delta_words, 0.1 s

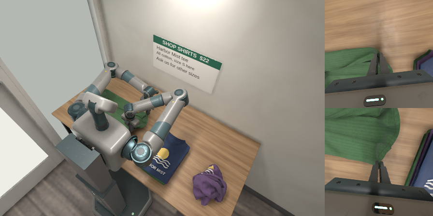R -191 1241 777, -5 100 3, 82 6 -57, 6. L -72 1242 945, -6 100 4, 82 7 -57, 8. Base. Camera 1319, 3 78 63, 100 -4 0

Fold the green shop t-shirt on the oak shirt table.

R left 20 up 32 away 12 tipaway 0 close 1 L left 12 up 33 away 23 tipnear 1 tipright 1 close 2 B500500500
